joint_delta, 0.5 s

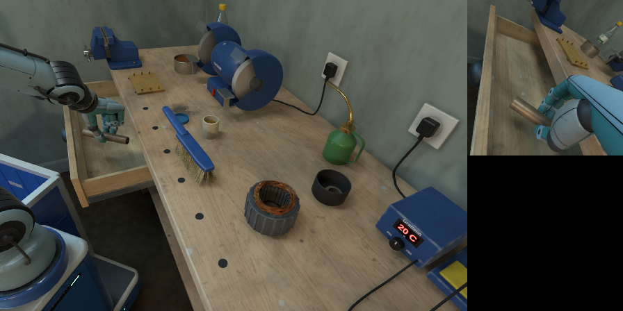R joints -75 -35 25 135 34 24 -50, 276 350 845, 0 0 -100, -14 99 0, 17, tips 18 41 147, 28 76 148, 7 76 148, -12 51 66, -26 50 61. Camera 815 -197 1378, -18 75 -64, 95 30 9

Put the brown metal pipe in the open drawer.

R500451689462688424300485t503533485i498483495m499484493r500500500l501500501
